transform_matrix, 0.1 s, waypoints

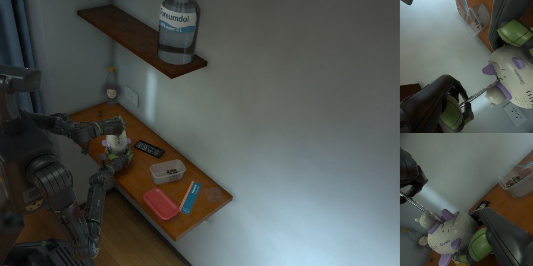R 460 16 80, 45 88 -11, 89 -46 -3, 73, tips 16 3 125, 21 92 126, 4 90 125, -12 85 121, -28 104 102. L 473 30 239, 76 64 -13, -64 77 8, 0, tips 19 -34 107, 19 -52 107, 7 -46 62, -10 -44 55, -23 -42 50. Base. Camera -286 -1063 1271, 61 49 -62, 71 -69 14
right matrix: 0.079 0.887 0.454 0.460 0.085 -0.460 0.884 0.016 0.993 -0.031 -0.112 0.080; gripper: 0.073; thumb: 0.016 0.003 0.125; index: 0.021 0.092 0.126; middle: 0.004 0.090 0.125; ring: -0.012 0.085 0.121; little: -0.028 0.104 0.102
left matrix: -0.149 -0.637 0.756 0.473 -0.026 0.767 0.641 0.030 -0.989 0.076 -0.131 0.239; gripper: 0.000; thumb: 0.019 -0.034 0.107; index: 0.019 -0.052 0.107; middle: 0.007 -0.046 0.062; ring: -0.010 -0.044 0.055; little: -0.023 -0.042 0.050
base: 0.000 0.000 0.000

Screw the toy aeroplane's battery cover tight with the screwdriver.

right matrix: 0.076 0.887 0.455 0.460 0.083 -0.461 0.884 0.017 0.994 -0.030 -0.109 0.080; gripper: 0.058; thumb: 0.019 0.057 0.112; index: 0.020 0.056 0.121; middle: 0.006 0.071 0.122; little: -0.028 0.105 0.101
left matrix: -0.148 -0.631 0.761 0.473 -0.026 0.772 0.635 0.031 -0.989 0.075 -0.131 0.238; thumb: 0.020 -0.047 0.102; index: 0.024 -0.035 0.091; little: -0.022 -0.042 0.050
base: 0.000 -0.001 0.000
